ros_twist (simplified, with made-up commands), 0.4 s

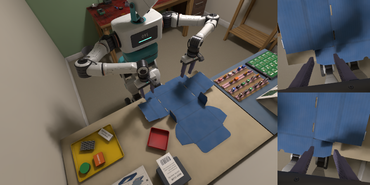R 413 -147 51, 0 8 -100, 1 -100 -8, 60. L 409 176 51, 0 -8 -100, 1 -100 8, 60. Base. Camera 906 -395 824, -56 21 -80, 47 87 -10

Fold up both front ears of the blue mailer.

right_twist: {linear: {x: -0.003, y: 0.013, z: -0.080}, angular: {x: 0.00, y: 0.00, z: 0.00}}
right_gripper: {position: 0.060}
left_twist: {linear: {x: -0.003, y: -0.014, z: -0.080}, angular: {x: 0.00, y: 0.00, z: 0.00}}
left_gripper: {position: 0.060}
cmd_vel: {linear: {x: 0.000, y: 0.000}, angular: {z: 0.000}}
